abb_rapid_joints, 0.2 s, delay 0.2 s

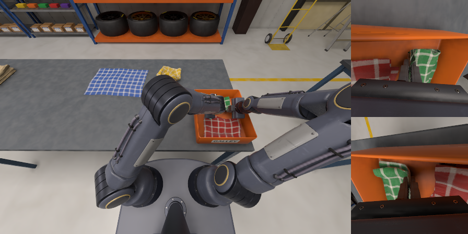R joints 23 18 0 119 -15 9 -105, 465 -336 853, 49 5 -87, -87 0 -50, 3. L joints -59 61 -11 84 -42 37 -7, 466 -192 853, 50 -5 -87, 87 0 50, 4. Torso joints 453. Base. Head 0 58. Camera 41 -2 1452, 53 0 -85, 0 -100 0
T_ROB_R: MoveAbsJ [22.8,18.3,0.4,119.1,-14.8,9.3,-104.8], vmax, fine, tool0;
T_ROB_R: g_MoveTo 3.4;
T_ROB_L: MoveAbsJ [-58.9,61.2,-10.9,84.3,-42.4,36.8,-7.1], vmax, fine, tool0;
T_ROB_L: g_MoveTo 3.9;
Set_torso [452.6];
Set_base [0.0,0.0,0.0];
Set_head [-0.1,57.9];

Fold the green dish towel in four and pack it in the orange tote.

T_ROB_R: MoveAbsJ [24.6,17.0,1.2,121.7,-14.8,7.9,-105.7], vmax, fine, tool0;
T_ROB_R: g_MoveTo 1.0;
T_ROB_L: MoveAbsJ [-60.8,60.8,-11.5,86.5,-42.6,36.0,-4.9], vmax, fine, tool0;
T_ROB_L: g_MoveTo 0.0;
Set_base [0.0,0.1,0.0];
